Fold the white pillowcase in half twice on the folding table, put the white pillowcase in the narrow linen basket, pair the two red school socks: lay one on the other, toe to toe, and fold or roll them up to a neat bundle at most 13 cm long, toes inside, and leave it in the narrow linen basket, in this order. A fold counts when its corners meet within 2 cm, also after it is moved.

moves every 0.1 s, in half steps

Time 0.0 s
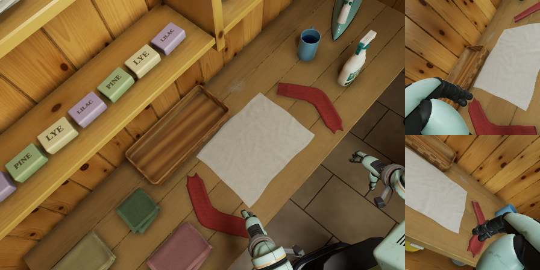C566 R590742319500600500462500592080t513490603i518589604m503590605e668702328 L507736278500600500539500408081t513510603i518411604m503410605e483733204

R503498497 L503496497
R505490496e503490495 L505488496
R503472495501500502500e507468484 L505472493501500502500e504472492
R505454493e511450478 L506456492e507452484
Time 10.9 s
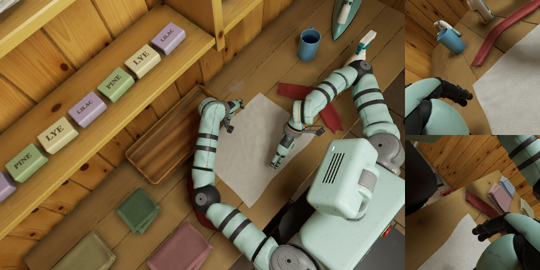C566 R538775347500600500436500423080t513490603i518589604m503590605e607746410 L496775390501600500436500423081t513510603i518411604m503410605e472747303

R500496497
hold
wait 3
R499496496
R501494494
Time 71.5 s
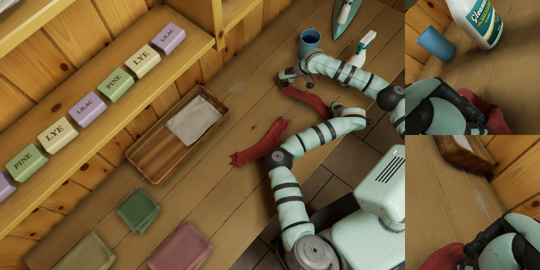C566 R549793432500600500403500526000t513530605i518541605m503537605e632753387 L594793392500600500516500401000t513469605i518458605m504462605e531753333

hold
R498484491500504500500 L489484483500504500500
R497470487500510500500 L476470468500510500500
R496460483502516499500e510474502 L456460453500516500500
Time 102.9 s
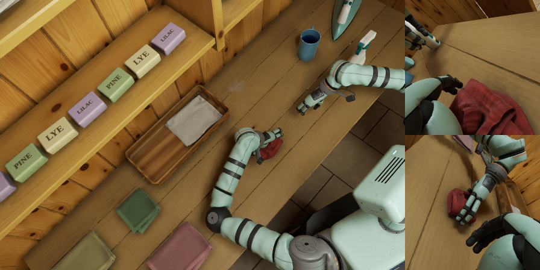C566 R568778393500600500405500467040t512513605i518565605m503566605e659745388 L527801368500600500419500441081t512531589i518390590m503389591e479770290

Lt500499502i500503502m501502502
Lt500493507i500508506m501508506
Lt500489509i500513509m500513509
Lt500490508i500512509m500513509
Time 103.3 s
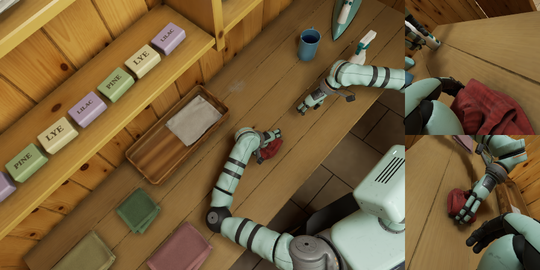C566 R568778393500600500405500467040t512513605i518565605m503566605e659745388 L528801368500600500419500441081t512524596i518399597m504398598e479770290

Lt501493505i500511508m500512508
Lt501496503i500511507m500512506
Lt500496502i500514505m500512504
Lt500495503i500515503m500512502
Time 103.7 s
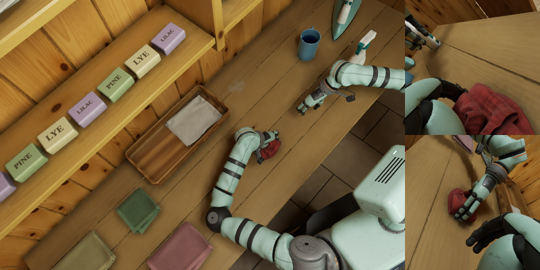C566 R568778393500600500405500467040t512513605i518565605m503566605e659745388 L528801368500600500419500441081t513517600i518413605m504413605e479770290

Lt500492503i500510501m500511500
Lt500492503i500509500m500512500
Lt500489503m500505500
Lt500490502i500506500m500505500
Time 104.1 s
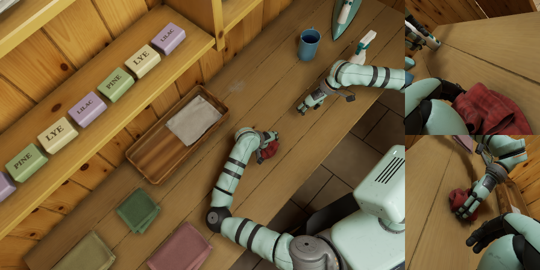C566 R568778393500600500405500467040t512513605i518565605m503566605e659745388 L528801368500600500419500441071t513508604i518424605m504423605e479770290

Lt500491501m500504500
Lt500493500
Lt500495500
Lt500494500
Lt500497500i500503500
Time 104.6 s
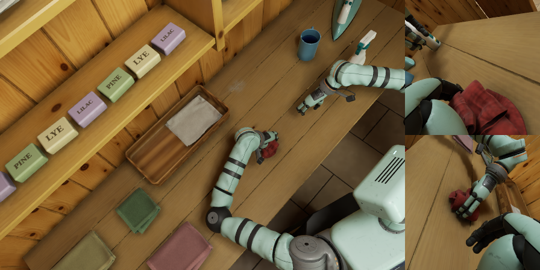C566 R568778393500600500405500467040t512513605i518565605m503566605e659745388 L528801368500600500419500441059t513498604i518427605m504426605e479770290

Lt500493501i500506500m500503500
Lt500489500i500509500m500505500
Lm500505500
Lt500494500m500504500
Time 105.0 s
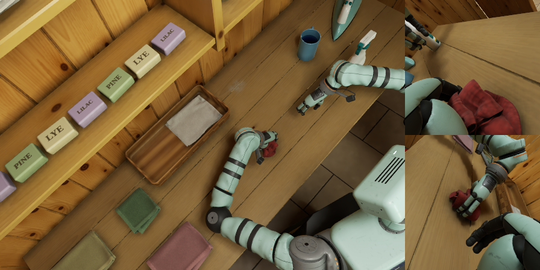C566 R568778393500600500405500467040t512513605i518565605m503566605e659745388 L527801368500600500419500441044t513489605i518435605m504430605e479770290

Lt500496500i500503500m500505500
Lt500498500
L500484497t500499500i500502500
L500468497m500502500
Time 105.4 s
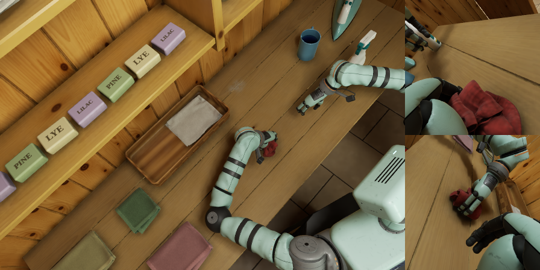C566 R568778393500600500405500467040t512513605i518565605m503566605e659745388 L527799368500600500419500441040t513488605i518437605m504434605e479769290

L499448498t500499500i500502500m500502500
L493432498500498500500
L478432495500494500500
L460440492500490500500m500501500
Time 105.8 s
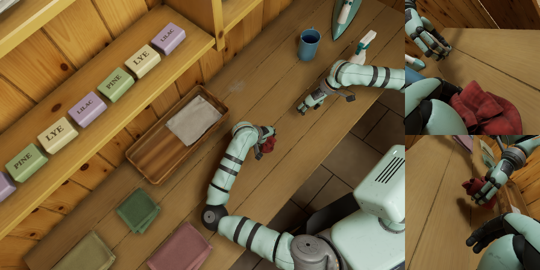C566 R568778393500600500405500467040t512513605i518565605m503566605e659745388 L524785367500600500421500439038t513488605i518439605m504436605e477761291

L447450489500486500500
L439458488500484500500m500501500
L436462488500484500500
L436466488500484500500
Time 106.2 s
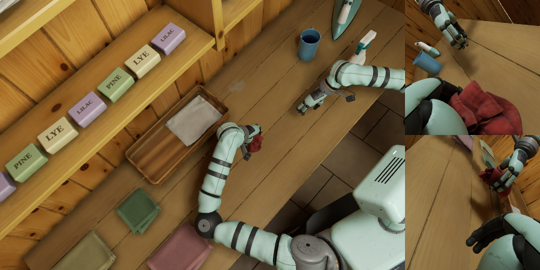C566 R568778393500600500405500467040t512513605i518565605m503566605e659745388 L510777365500600500429500430038t513488605i518439605m504437605e472754284

L447470489500486500500i500501500
L462478492500490500500
L481486495500494500500
L493492498m500501500
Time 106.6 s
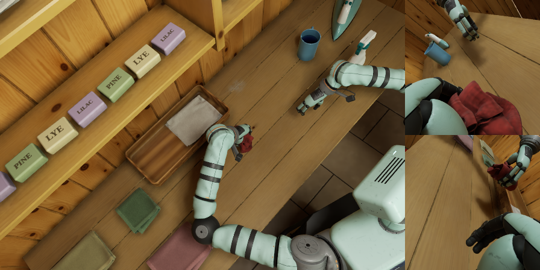C566 R568778393500600500405500467040t512513605i518565605m503566605e659745388 L502773364501600500434501425037t513488605i518439605m504437605e471751280

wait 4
Lt500499500
hold
hold
L479496494500492500500
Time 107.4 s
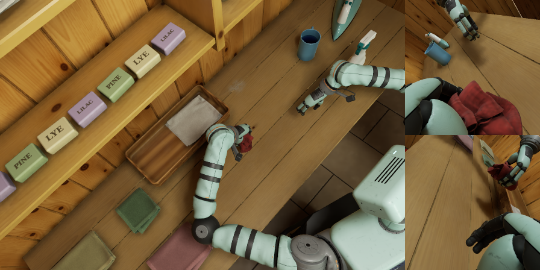C566 R568778393500600500405500467040t512513605i518565605m503566605e659745388 L502773364501600500434500425037t513488605i518439605m504437605e471751280

L454494491500484500500i500501500
L427492487501476502500
L406492483503468500500
L398492483502466499500t500499500m500501500
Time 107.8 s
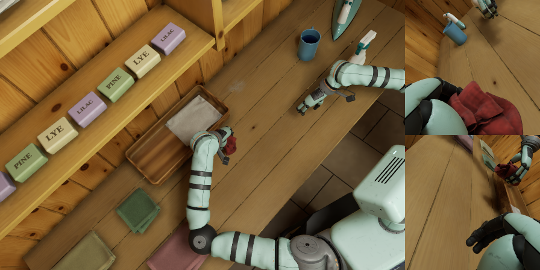C566 R568778393500600500405500467040t512513605i518565605m503566605e659745388 L484772361501600501451502413036t513488605i518440605m504438605e468749272

L398492483500466500500
L398490483501464502500
L401488483503464500500t500499500
L401490483503464500500
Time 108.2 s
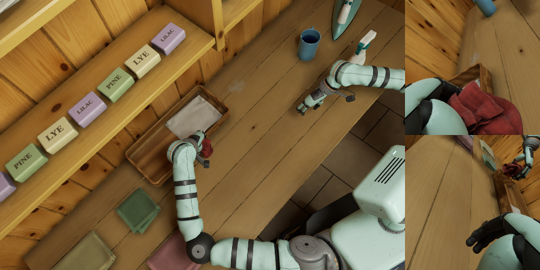C566 R568778393500600500405500467040t512513605i518565605m503566605e659745388 L461770358501600503476503403035t513487605i518440605m504438605e467746266

L401492483501464502500
L403492486501464502500i500501500
L407494491501464502500t500499500
L415500497501464502500
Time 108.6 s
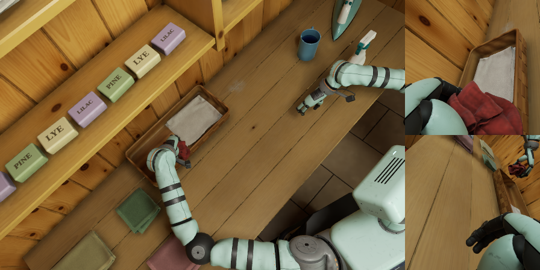C566 R568778393500600500405500467040t512513605i518565605m503566605e659745388 L439770355501600504504504400035t513487605i518441605m504438605e467745266

L426506504501464502500
L436512511500464503500m500501500
L444516517500464503500t500499500
L452528524500464503500
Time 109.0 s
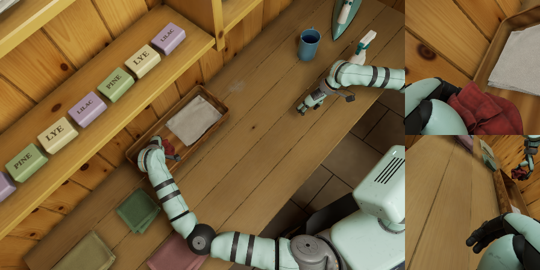C566 R568778393500600500405500467040t512513605i518565605m503566605e659745388 L424774358500600504531503405034t513487605i518441605m504439605e468745272

L456540525498468501500
L468550524497476500500t500499500i500501500
L480556519496484501500
L490556513496492501500
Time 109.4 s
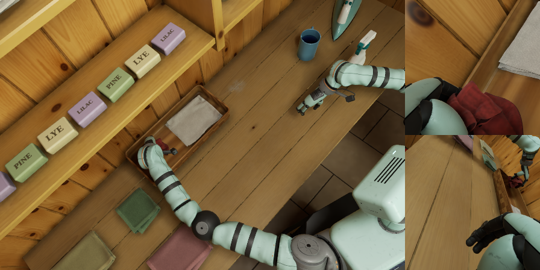C566 R568778393500600500405500467040t512513605i518565605m503566605e659745388 L417786363500600501546501411033t513486605i518441605m504439605e471748282

L496552511497496500500t500499500m500501500
L499544506
L503538503i500501500
L503530500t500498500
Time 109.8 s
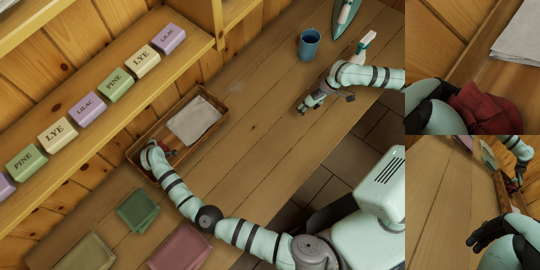C566 R568778393500600500405500467040t512513605i518565605m503566605e660745388 L416797364501600500547500412033t513486605i518442605m504440605e473753287

L503520497
L504508499
Li500501500m500501500
hold
hold
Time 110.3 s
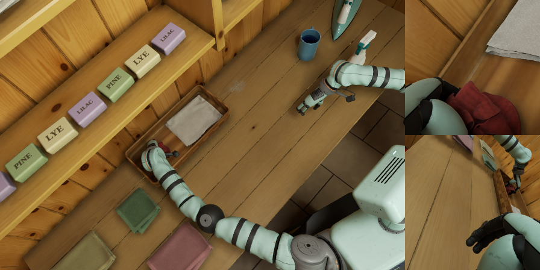C566 R568778393500600500405500467040t512513605i518565605m503566605e660745388 L416799364501600500547500412031t513485605i518442605m504441605e474754288

Li500501500
hold
L506494498t500498500
Lm500501500
Li500501500
hold
Lm500501500
hold
Lt500506500i500493501m500493501
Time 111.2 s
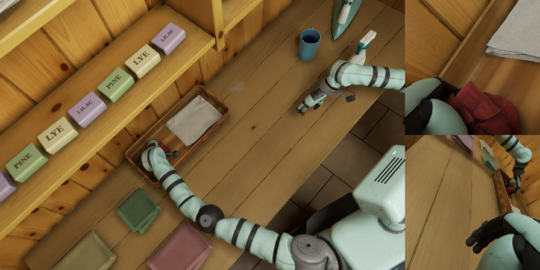C566 R568778393500600500405500467040t512513605i518565605m503566605e660745388 L416799364501600500547500412029t513484605i518443605m504442605e474754288

Lt500519500i500477501m500479502
Lt500526498i500469498m500474500
Lt500523497i500472496m500472498
Li500485496m500479496
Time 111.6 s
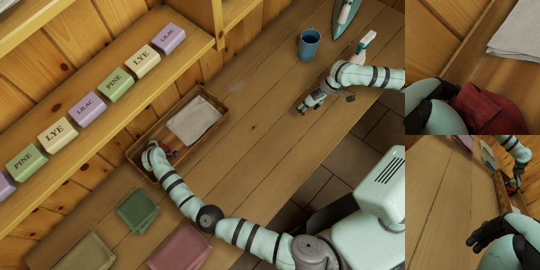C566 R568778393500600500405500467040t512513605i518565605m503566605e660745388 L416799364501600500547500412079t513507604i518414605m504416606e474754288

Li500495498m500491497
Lm500499499
hold
hold
L505492496t500503499i500497499m500498499
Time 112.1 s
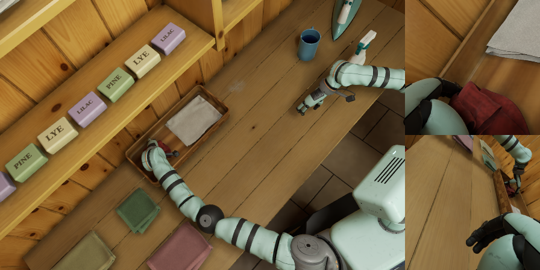C566 R568778393500600500405500467040t512513605i518565605m503566605e660745388 L416799364501600500547500412081t512513602i518409603m504408604e474754288

L505474496t500504498i500496498m500496498
L505452496501500502500
L506424495
L509406492504498502500
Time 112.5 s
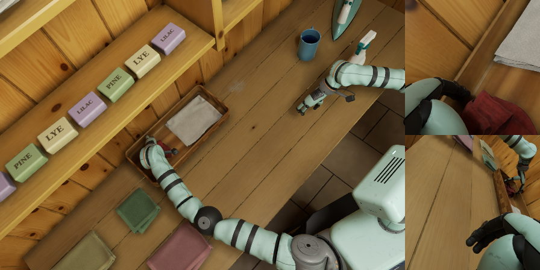C566 R568778393500600500405500467040t512513605i518565605m503566605e660745388 L416789364500600501547501412081t513516601i518405601m504404602e473750286

L524406478
L542420463504496502500
R503496497 L559446449503494500500e479476408
L573468438502492499500
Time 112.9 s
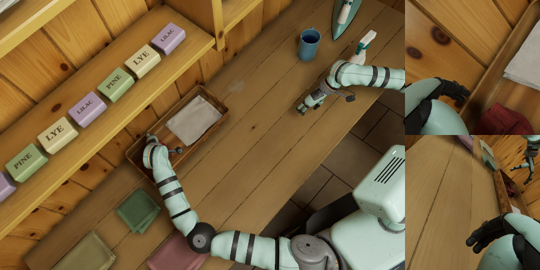C566 R568778393500600500405500467040t512513605i518565605m503566605e660745388 L424773357498600503550504413081t512517600i518405601m504404602e468744270

L578478434502492499500
L576480435502492499500
L564486448
L545490463499496498500
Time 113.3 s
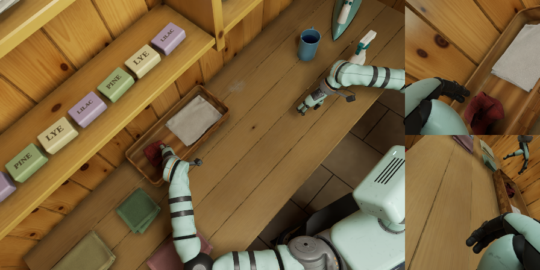C566 R568778393500600500405500467040t512513605i518565605m503566605e660745388 L439769344497600505554506416081t512517600i518405601m504404602e468736250

L525494480
hold
hold
hold
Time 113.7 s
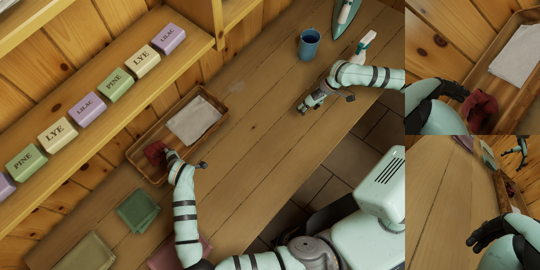C566 R568778393500600500405500467040t512513605i518565605m503566605e660745388 L442769342497600504556505417081t512517600i518405601m504404602e468734247

hold
hold
hold
hold
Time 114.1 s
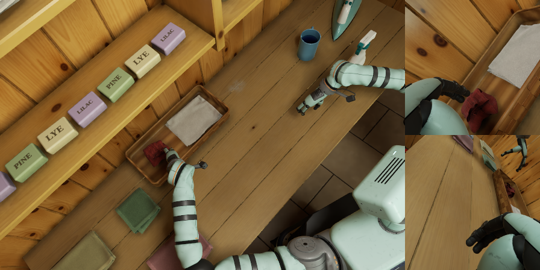C566 R568778393500600500405500467040t512513605i518565605m503566605e660745388 L442769341497600504556505417081t512517600i518405601m504404602e468734247

hold
hold
hold
hold
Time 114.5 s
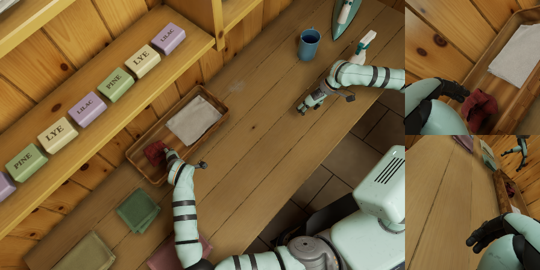C566 R568778393500600500405500467040t512513605i518565605m503566605e660745388 L442769342497600504556505417081t512517600i518405601m504404602e468734247

done
